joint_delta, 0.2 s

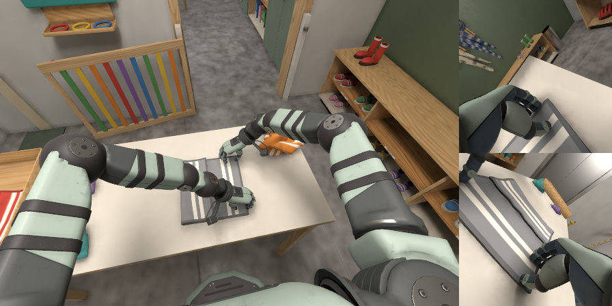R joints 87 22 48 57 12 -42 -113, 569 -116 18, 0 5 -100, 5 100 5, 29, tips 12 18 105, 18 60 106, 4 61 105, -10 60 102. L joints 95 1 45 96 5 -1 -91, 374 -111 19, 1 -5 -100, 7 100 -5, 29, tips 13 -19 105, 17 -60 105, 3 -60 105, -10 -61 102. Torso joints 747. Base. Head -12 54. Camera 127 -16 691, 57 -12 -81, -21 -98 0

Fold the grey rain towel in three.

R494497499492497498499501t500500500i500500500m500500500r500500500 L494497497494498500498499t500500500i500500500m500500500r500500500 B500500500
